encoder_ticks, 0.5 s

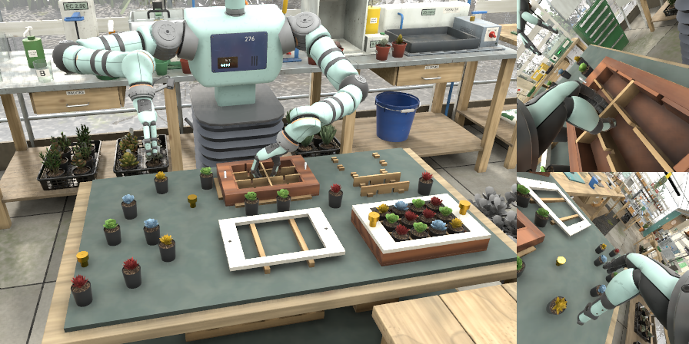R joints 52 83 -38 121 86 -84 78, 498 -302 174, 0 0 -100, 100 0 0, 81, tips 13 -10 103, 18 89 104, 3 90 105. L joints 67 31 -56 77 116 -78 -26, 499 -1 39, -6 -2 -100, 10 99 -3, 19, tips 13 -23 105, 17 -55 105, 4 -55 105. Torso joints 236. Base. Camera 1616 -262 699, -85 18 -49, 21 98 0
2644,2992,1614,3424,3028,1095,2940,81,13,-10,103,18,89,104,3,90,105,2806,2396,1413,2926,3367,1160,1756,19,13,-23,105,17,-55,105,4,-55,105,236,0,0,2048

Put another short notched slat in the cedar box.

2646,2991,1614,3425,3028,1093,2943,81,13,-10,103,18,89,104,3,90,105,2849,2487,1432,3029,3387,1155,1894,30,13,-18,105,17,-61,105,3,-61,105,236,0,0,2048
